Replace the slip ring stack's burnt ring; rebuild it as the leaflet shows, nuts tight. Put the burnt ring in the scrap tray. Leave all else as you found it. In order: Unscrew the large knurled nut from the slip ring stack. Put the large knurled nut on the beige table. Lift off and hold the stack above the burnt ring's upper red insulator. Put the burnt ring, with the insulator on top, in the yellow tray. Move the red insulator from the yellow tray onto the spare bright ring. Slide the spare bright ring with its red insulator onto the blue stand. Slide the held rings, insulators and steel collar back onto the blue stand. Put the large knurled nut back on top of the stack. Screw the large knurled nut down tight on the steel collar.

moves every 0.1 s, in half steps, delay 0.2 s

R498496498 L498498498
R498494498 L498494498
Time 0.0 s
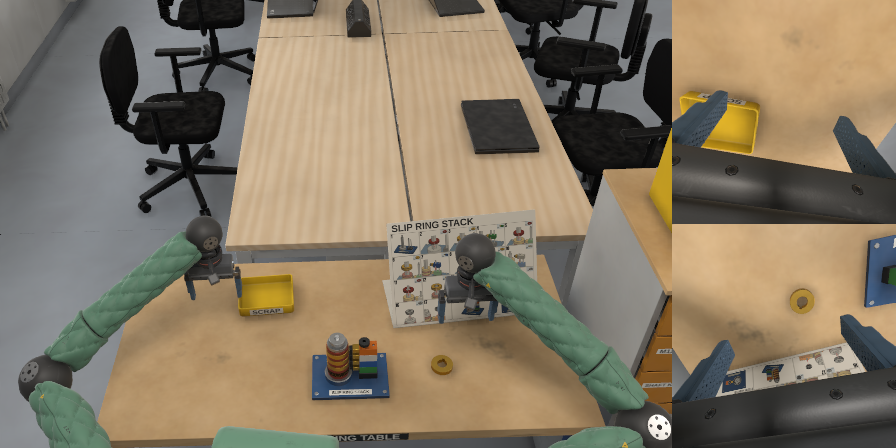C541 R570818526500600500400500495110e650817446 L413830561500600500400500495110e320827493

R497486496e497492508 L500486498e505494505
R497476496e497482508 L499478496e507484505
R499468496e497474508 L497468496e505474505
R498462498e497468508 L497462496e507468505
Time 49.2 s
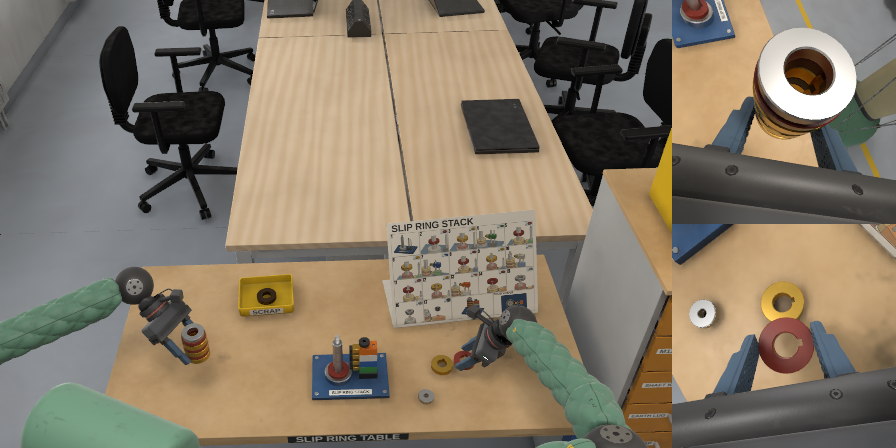C541 R570861530450584521538500592053e608767400 L408824509560572466451500413056e268792459

R449510519e484500551
R458508515e485506549
R475516507500498500500
R490520502
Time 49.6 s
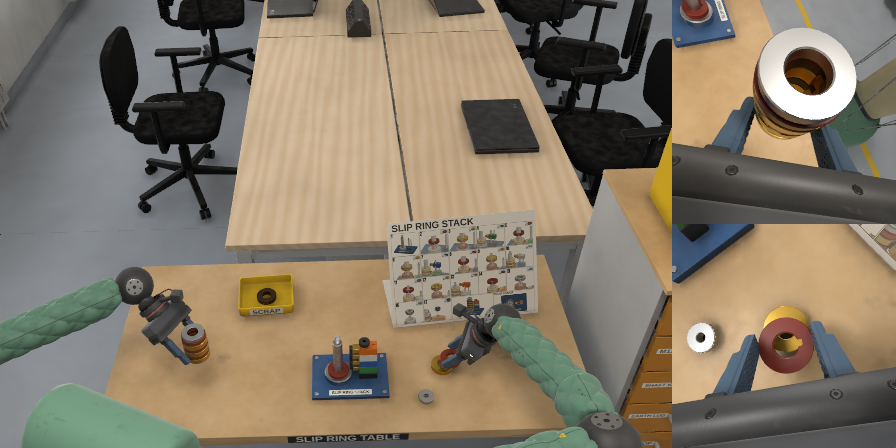C541 R561864534449584520537500593053e606767407 L408824509560572466451499413056e268792459

R497520497
R497512497500500500516
R497504497
hold
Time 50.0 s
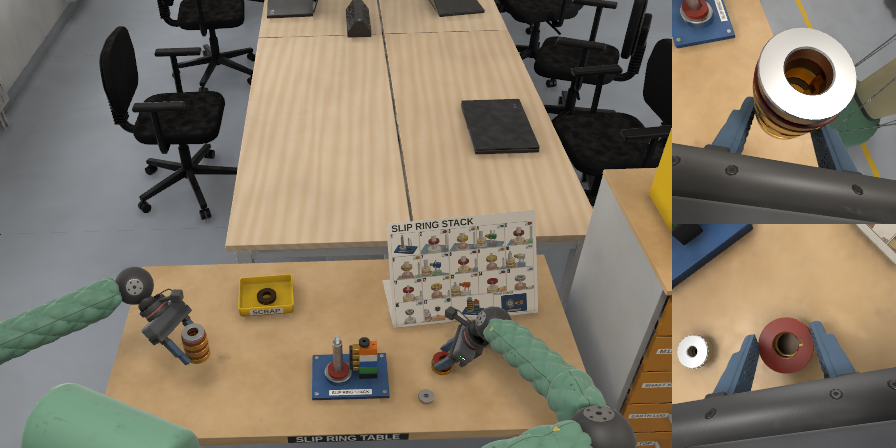C541 R559869535449584520537500593053e605768410 L408824509560572466451500413056e268792459

hold
R499496498
R501502497
R501510497
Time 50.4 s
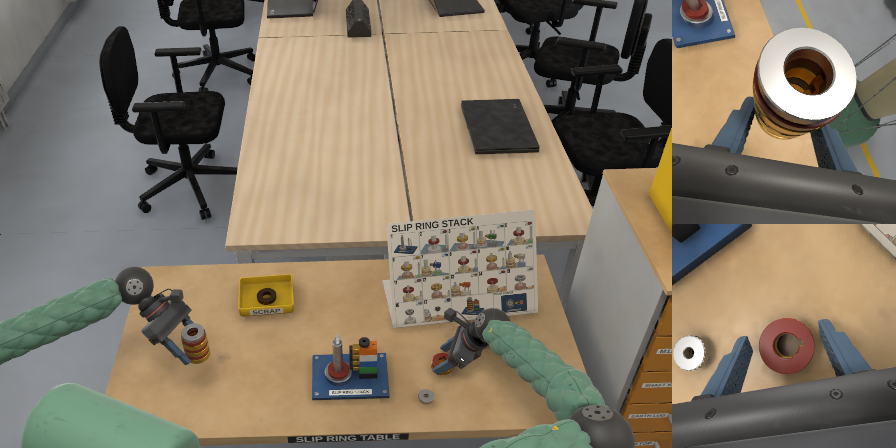C541 R559869535449584520537500593069e605769410 L408824509560572466451500413056e268792459

R501514497
R501510497
R501504497
hold
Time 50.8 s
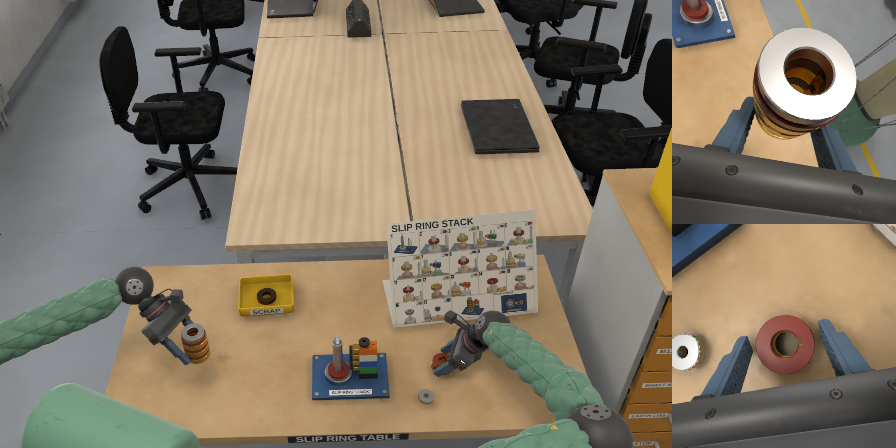C541 R559873535449584520537501593069e605770411 L408824509560572466451499413056e268792459

hold
R497496497502500499496
hold
hold
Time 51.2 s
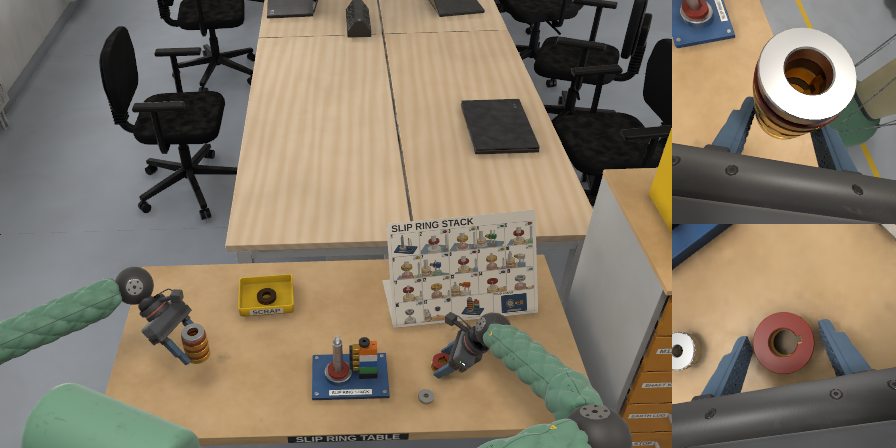C541 R559873535449584520537500593069e605770411 L408824509560572466451500413056e268792459

R499494498499500498496
R499494498499500498496
R498496496500500500496
R498496496500500500496
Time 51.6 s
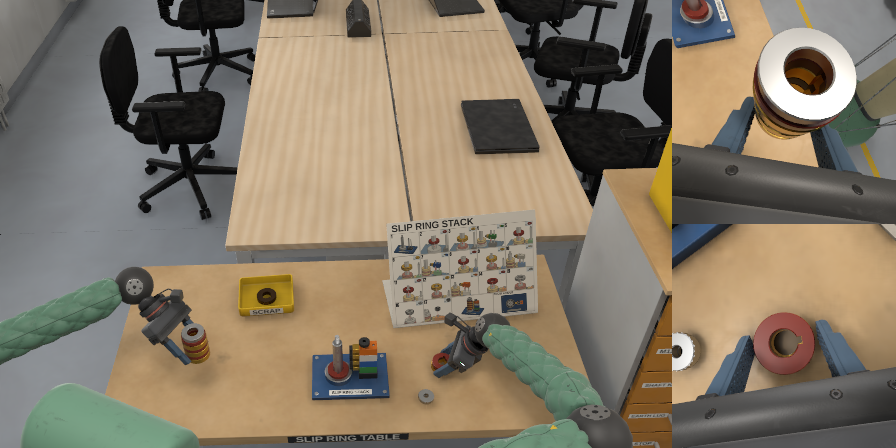C541 R559873535450584520537500593061e605770411 L408824509560572466451500413056e268792459

R499496498500500500496
R499494498500500500496
hold
R497496499500500500496
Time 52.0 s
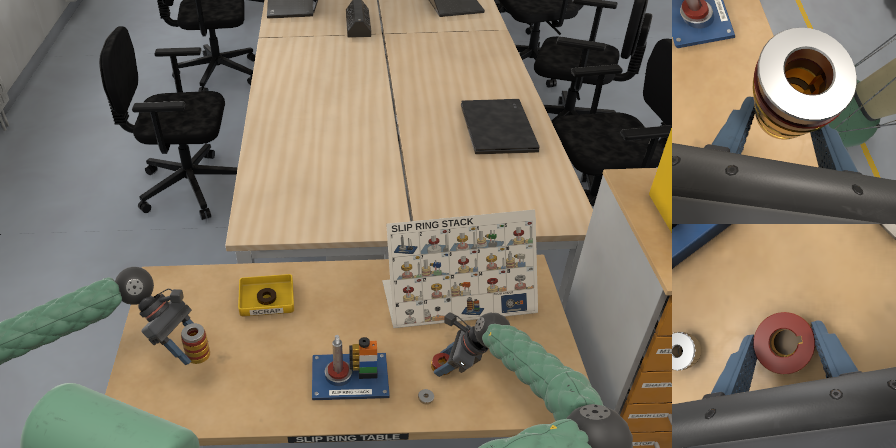C541 R559873535449584520537500593056e605770411 L408824509560572466451500413056e268792459

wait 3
R498484496500500500490
R498470496500502500500
R495446502500506500500
R486426508500512500500
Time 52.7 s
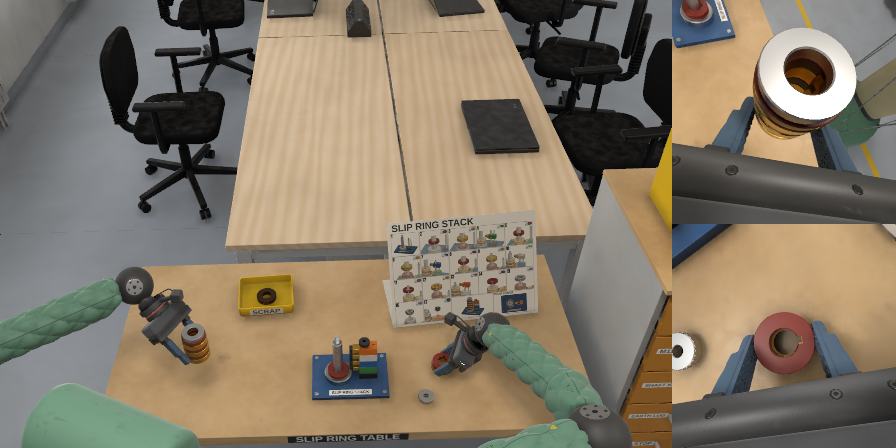C541 R559871535450584520537500593056e605769410 L408824509560572466451499413056e268792459

R470420520500528500500
R454426534500546500500
R450438540503552501500e493478523 Le510506507
R451448538503552501500
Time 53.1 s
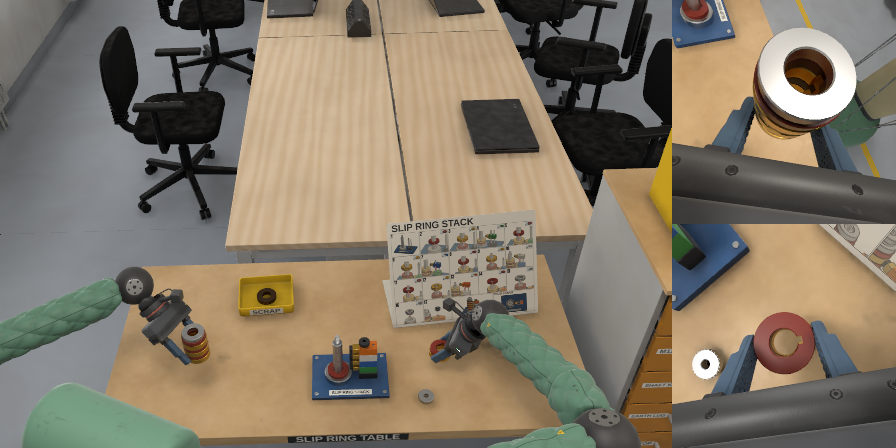C541 R553855540455584530557500582056e606766407 L408824509560572466451500413056e268792459

R451450538500552500500
R452454535498550501500
R453452537500552500500
R453452532500554500500
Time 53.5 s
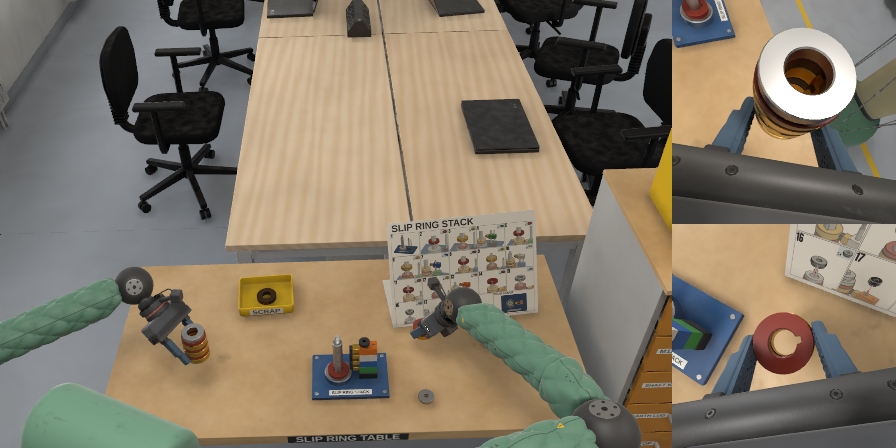C541 R543846549470584545584500555056e605761411 L408824509560572466451499413056e268792459

R451452527500554500500
R450452525500558500500
R447454518500562500500
R443456506500566500500
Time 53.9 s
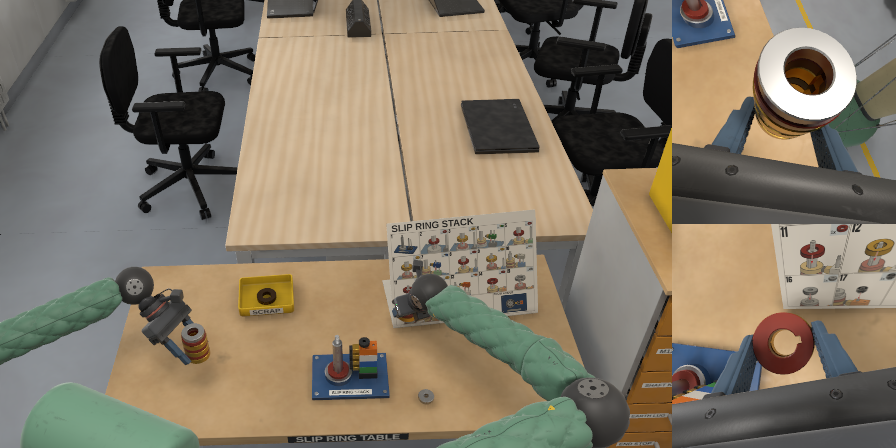C541 R533836556491584554599500516056e600756421 L408824509560572466451499413056e268792459

R442460493500568500500
R443464482500570500500e449480585
R441468468499572498500e443478588
R442472456499572498500e442480584
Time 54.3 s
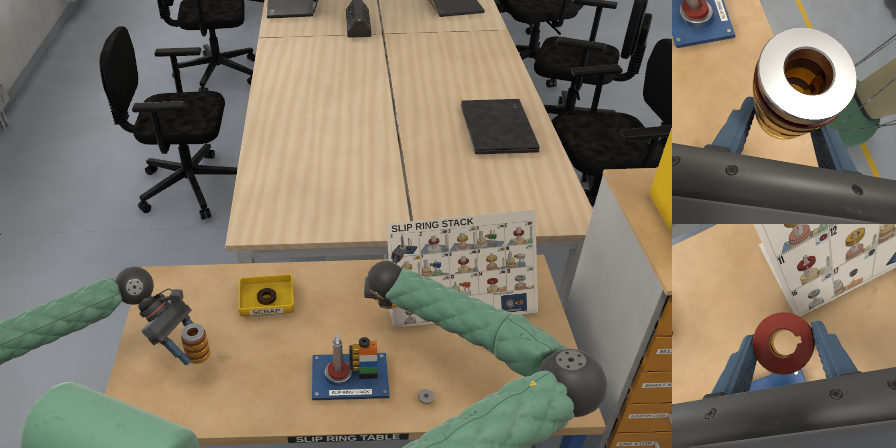C541 R521828556519584551594501465056e593752435 L408824509560572466451499413056e268792459

R442476445498574501500e437488584
R440478437498574501500e437490579
R442482432497570499500e437496575
R441484428497570499500e438498570
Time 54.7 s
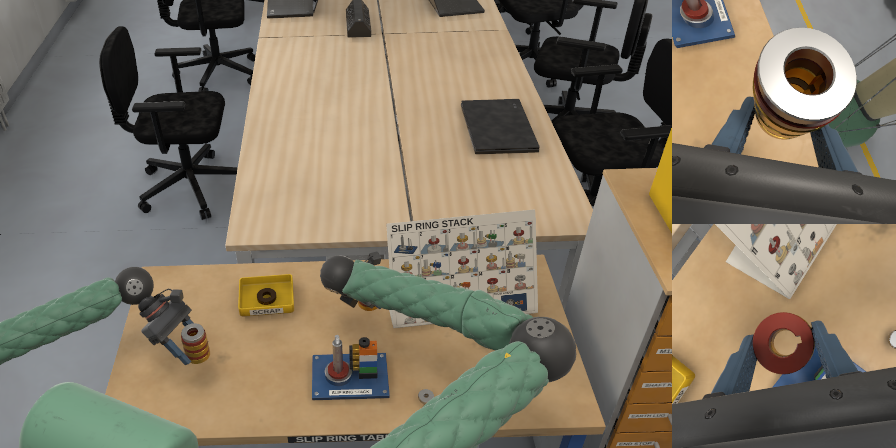C541 R510824548540584537567501426056e582748449 L408824509560572466451500413056e269792459

R445490433497566499500e444502561
R450496439497560499500
R461512452498546501500
R471530465498532501500
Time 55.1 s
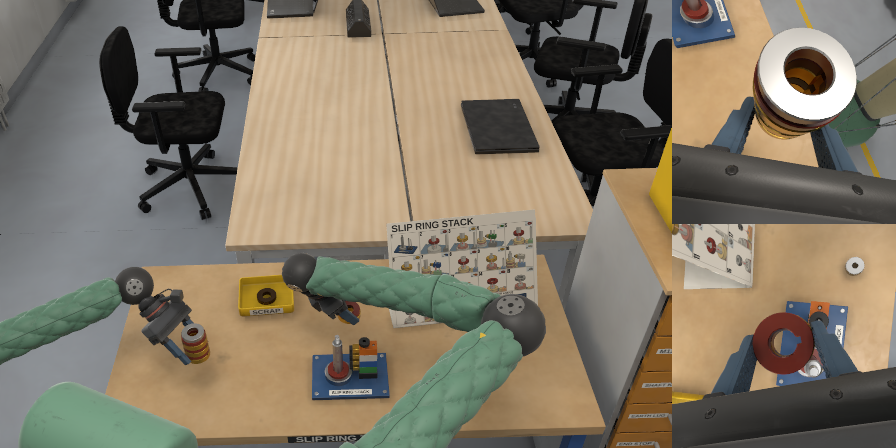C541 R498822533553584513521501402056e572748460 L408824509560572466451499413056e269792459

R486534478497518499500
R495524489
R498512495
hold
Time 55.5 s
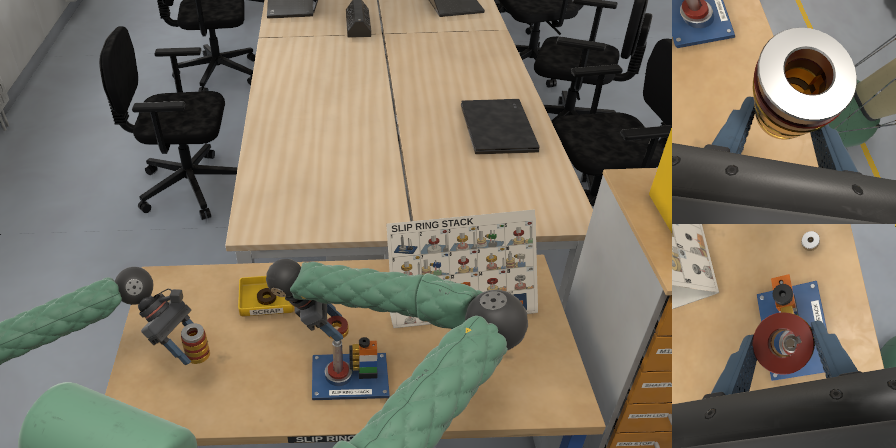C541 R493828528555584501501500400056e569752464 L408824509560572466451500413056e269792459

hold
hold
R498498496
R498504496
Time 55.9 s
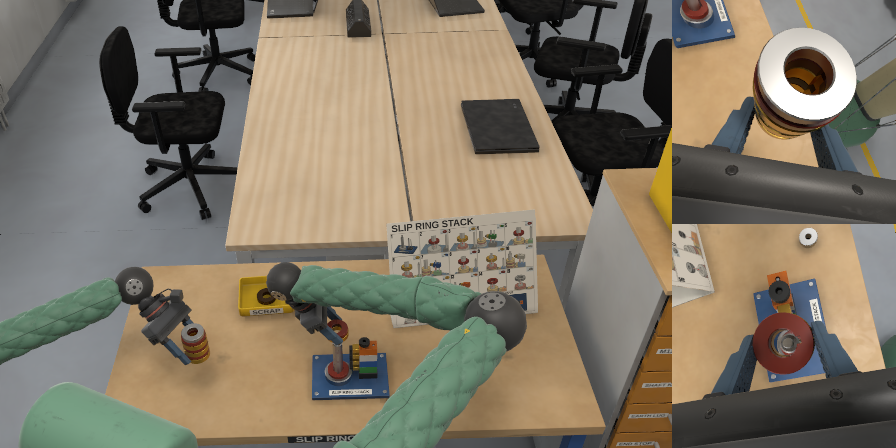C541 R493829528555584501501500400056e569753464 L408824509560572466451500413056e269792459

R498506496
R497504499
R497504499
R498506496
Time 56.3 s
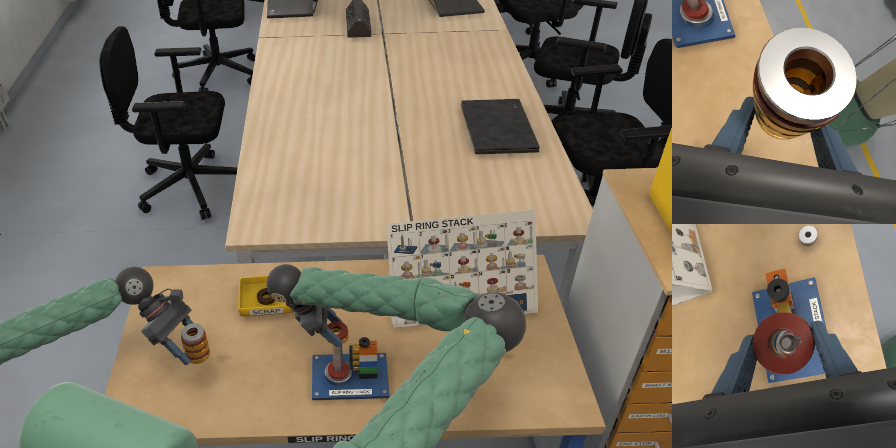C541 R493831528555584501501500400056e569754464 L408824509560572466451500413056e269792459

R498506496
R498506496
R498506496
R499506498
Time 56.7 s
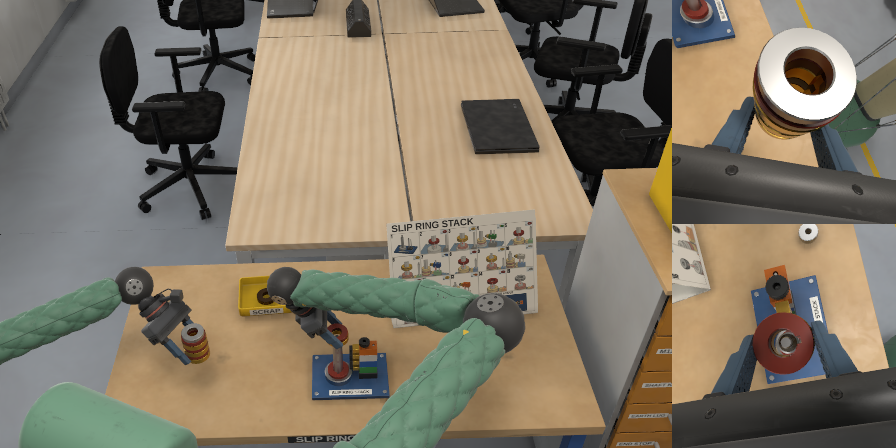C541 R493834527555584501501500400056e569755465 L408824509560572466451500413056e269792459

R497504499
R497504497
R498504496e486504513
R499504498e486504513
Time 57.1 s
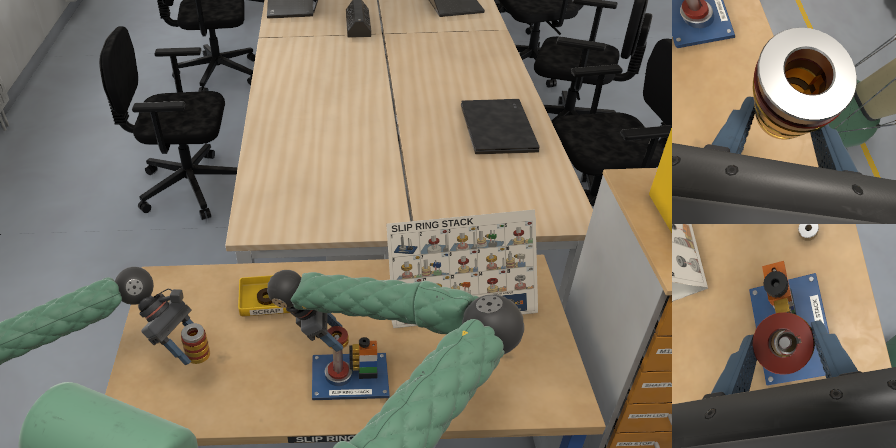C541 R493836527555584501501500400056e568756465 L408824509560572466451500413056e269792459

R499506498e486506513
R498508496
R499506498
R499506498
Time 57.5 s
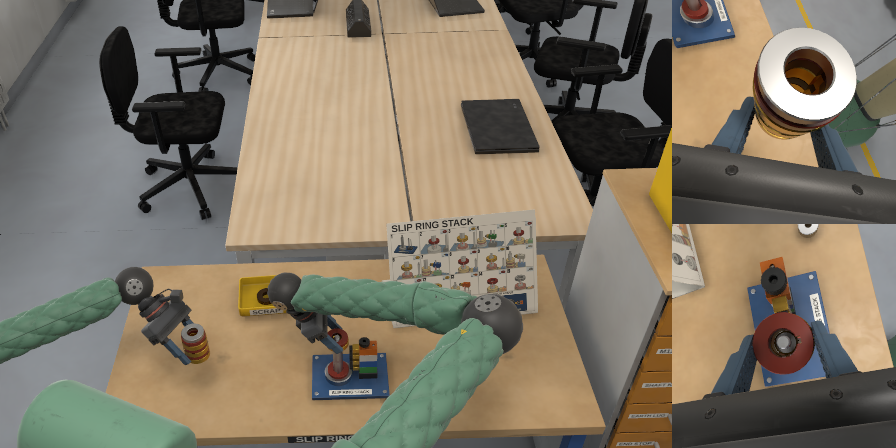C541 R493838527555584501501500400056e568756465 L408824509560572466451500413056e269791459

R498504496
R498504496
R499504498
R499500498
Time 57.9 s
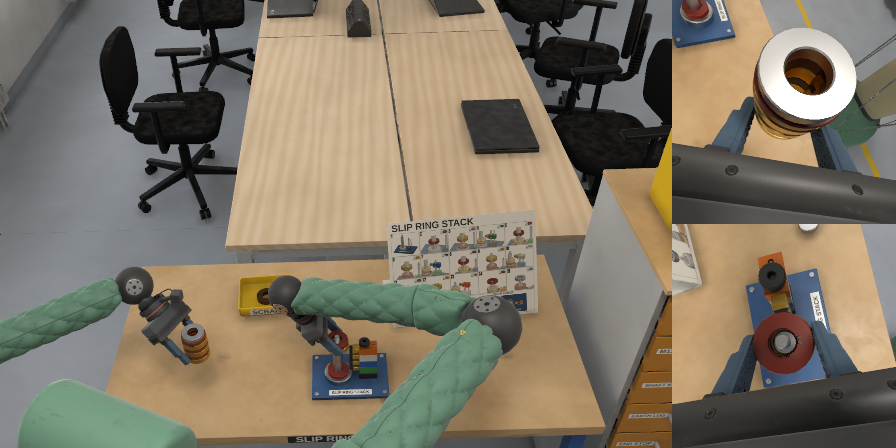C541 R493840527555584501501500400056e568757466 L408824509560572466451500413056e269791459

hold
hold
hold
R497506499
R499518498
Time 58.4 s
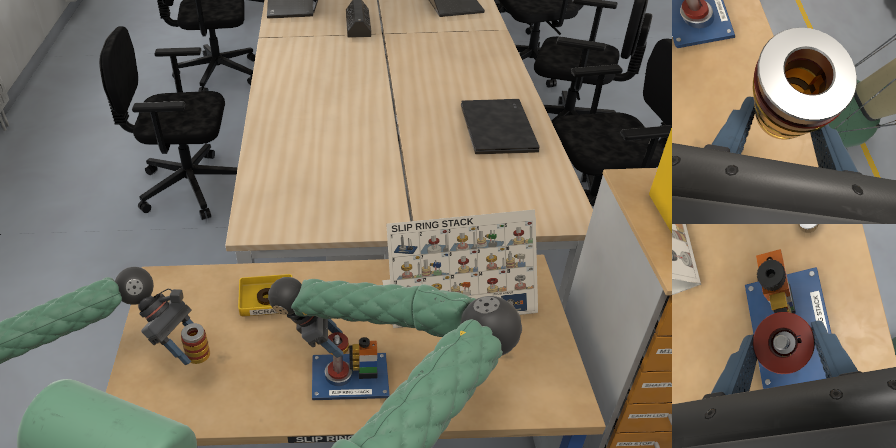C541 R493841527555584501501500400056e568758466 L408824509560572466451500413056e269791459

R498534496
R498544496
R499550498
R499550498
